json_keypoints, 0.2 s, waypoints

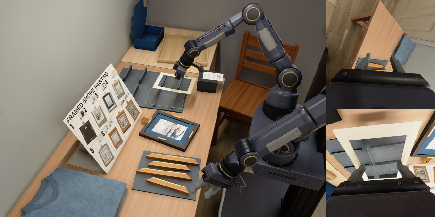R 601 -179 122, 34 1 -94, -3 100 0, 94. L 317 501 177, 52 27 -81, 71 38 59, 59. Base. Camera 257 1134 1080, 23 -73 -65, -95 -31 1
{"right": {"points": [559.8, -180.4, 234.8, 602.4, -236.4, 122.1, 599.3, -122.4, 121.9]}, "left": {"points": [254.3, 467.9, 273.8, 345.2, 515.5, 200.2, 289.1, 485.7, 153.8]}, "base": [0.0, 0.0, 0.000]}

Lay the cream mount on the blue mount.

{"right": {"points": [557.1, -165.2, 231.1, 599.1, -222.7, 118.4, 596.9, -106.6, 118.1]}, "left": {"points": [254.5, 467.1, 274.1, 345.4, 514.7, 200.6, 289.4, 485.0, 154.1]}}
